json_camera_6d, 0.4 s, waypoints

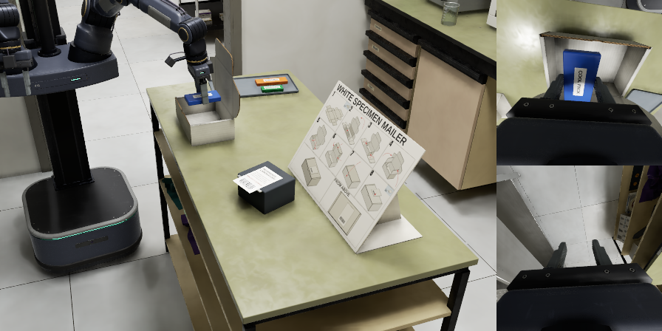R -697 -222 1708, 6 95 30, 98 -12 18, 50. L -149 -226 1839, 9 82 56, -33 -50 80, 58. Base. Camera 1740, 0 -85 -53
{"right": {"position": [-0.697, -0.222, 1.708], "rotation": [-0.204, -0.282, 0.937, 0.977, -0.118, 0.177], "gripper": 0.050}, "left": {"position": [-0.149, -0.226, 1.839], "rotation": [-0.939, 0.259, -0.228, -0.332, -0.503, 0.798], "gripper": 0.058}, "base": [0.000, 0.000, 0.000]}

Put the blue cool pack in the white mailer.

{"right": {"position": [-0.697, -0.222, 1.708], "rotation": [-0.204, -0.283, 0.937, 0.977, -0.118, 0.177], "gripper": 0.050}, "left": {"position": [-0.136, -0.199, 1.832], "rotation": [-0.941, 0.257, -0.221, -0.325, -0.503, 0.800], "gripper": 0.055}, "base": [0.000, 0.000, 0.000]}
